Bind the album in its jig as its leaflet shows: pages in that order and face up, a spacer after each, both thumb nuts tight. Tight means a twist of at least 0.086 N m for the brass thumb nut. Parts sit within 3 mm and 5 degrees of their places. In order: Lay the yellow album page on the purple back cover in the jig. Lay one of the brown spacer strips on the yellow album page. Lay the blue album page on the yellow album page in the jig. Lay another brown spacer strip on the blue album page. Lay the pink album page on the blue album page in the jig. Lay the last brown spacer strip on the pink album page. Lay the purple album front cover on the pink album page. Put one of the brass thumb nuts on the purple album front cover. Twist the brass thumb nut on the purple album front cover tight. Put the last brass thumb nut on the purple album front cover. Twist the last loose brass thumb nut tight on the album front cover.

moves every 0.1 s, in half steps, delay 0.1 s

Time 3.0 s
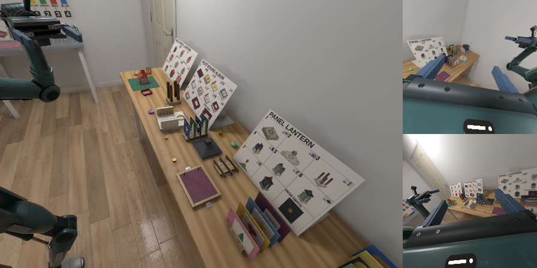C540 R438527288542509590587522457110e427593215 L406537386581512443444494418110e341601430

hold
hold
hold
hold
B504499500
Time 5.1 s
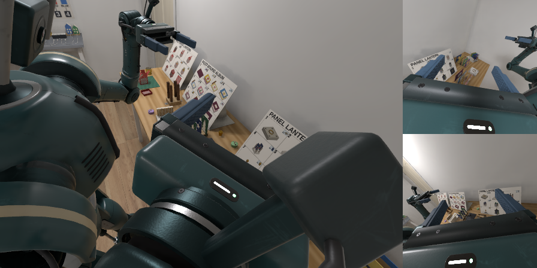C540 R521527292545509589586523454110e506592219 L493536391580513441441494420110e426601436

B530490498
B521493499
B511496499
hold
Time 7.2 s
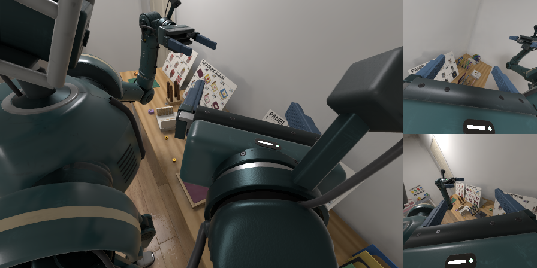C540 R515523304507505600599511493110e523590220 L505536391579512440441494420110e442601437

R418474520514448493500e511490509
R418466511518448495500e515490511
R420458503522448499500e514490513
R427450497525450507500e514490513
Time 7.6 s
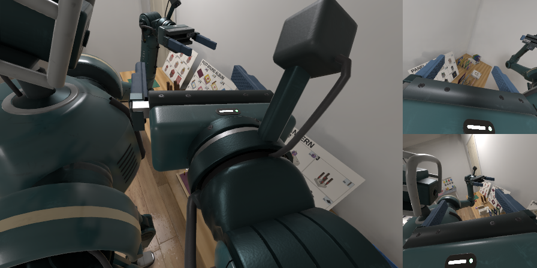C540 R497517307469495595595505532110e525588222 L505536391579512440441494420110e442601437

R441442490528454515500e512488512
R456436486530458520500e512488512
R473430487530464527500e514486513
R494430493528470535500e513484515
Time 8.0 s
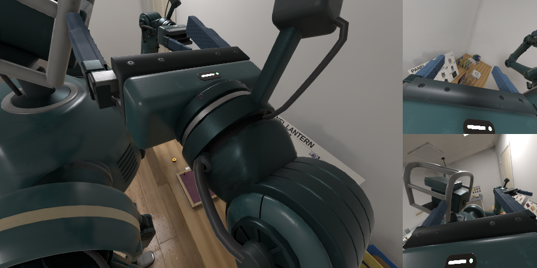C540 R485504305442471576578506562110e528585224 L505536391579512440441494420110e442601437

R516432503524478539500e513484510
R537436515517488545500e514484513
R553446529511496549500e512482512
R561464545503504546500e512482512
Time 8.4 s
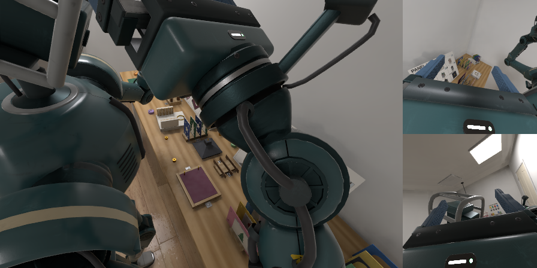C540 R490489307446442561565517574110e531581227 L505536391579512440441494420110e442601437

R562482561494512537500e513476510
R561500572486518531500e512472512
R559520582477522527500e509470504
R555540587469524523500e508468506
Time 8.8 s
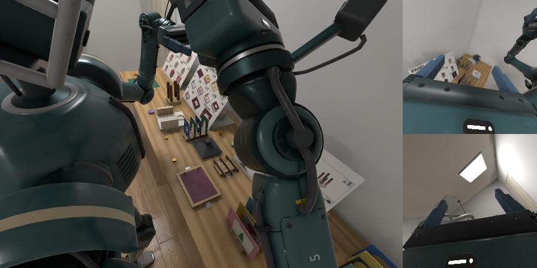C540 R504486321469434569564539566110e534576230 L505536391579512440441494420110e442601437

R548560588462524516500e508472506
R541582589452522509500e506468505
R531594580447518504500e505468503
R520606571445514499500e504464502
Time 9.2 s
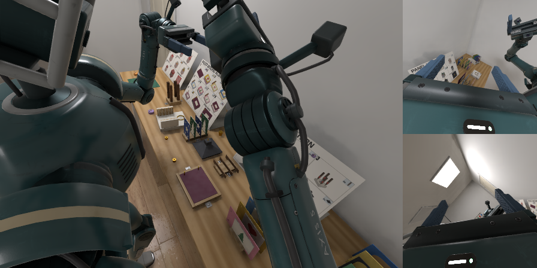C540 R514500340489456589568562539110e536569232 L505536391579512440441494420110e442601437

R509614557445508495500e503470503
R501616542444504492500e503470503
R493616530445498490500
R486610516448492489500
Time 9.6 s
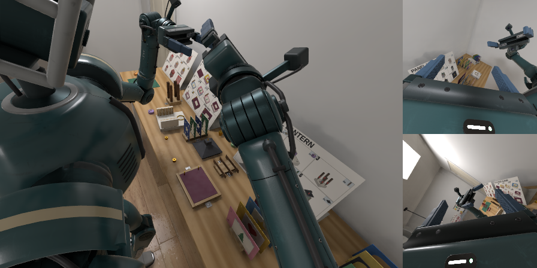C540 R516525352494496600572569508110e537563233 L505536391579512440441494420110e442601437

R480602504451488491500e500474504
R477594494455486493500e499474502
R475584487459484492500e499478502
R475574482464482492500e500484504
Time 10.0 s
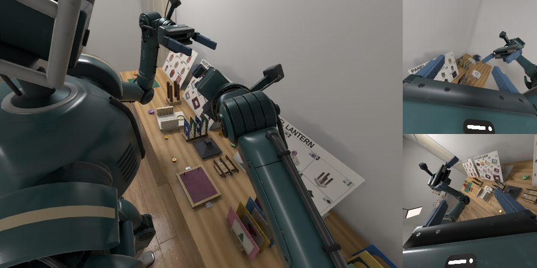C540 R512547353486531594577564491110e537558233 L505536391579512440441494420110e442601437

R476562480468482494500e501484507
R479550479473484496500e499482506
R481540480479486497500e498486504
R484532482483488499500e499492502
